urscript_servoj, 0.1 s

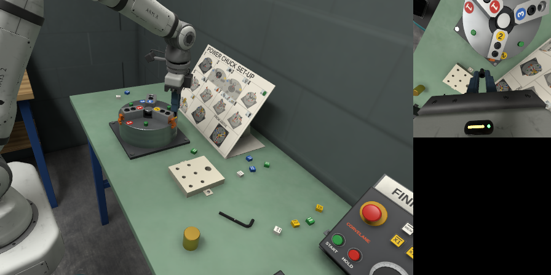R joints -9 23 98 0 59 -123, 581 84 1038, 0 0 -100, 74 68 0, 13. Torso joints 493. Base. Camera 146 -556 1474, 55 60 -58, 79 -61 12
servoj([-0.1619, 0.3958, 1.7093, -0.0036, 1.0328, -2.1489])
rq_move(224)
set_torso([0.493])
set_base([0.000, 0.000, 0.0000])

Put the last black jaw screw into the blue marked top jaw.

servoj([-0.2621, 0.4260, 1.6374, 0.0015, 1.0737, -2.4049])
rq_move(255)
